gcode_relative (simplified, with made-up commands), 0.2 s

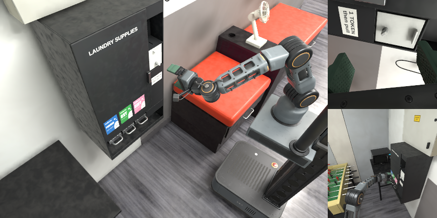R 533 371 1212, 98 -10 -18, 21 28 94, 94. Camera 99 999 1898, 40 -50 -77, -78 -62 0

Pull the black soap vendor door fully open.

G91 G1 X24.8 Y16.3 Z-22.0 A6.3 B-4.3 C1.7 S94.0
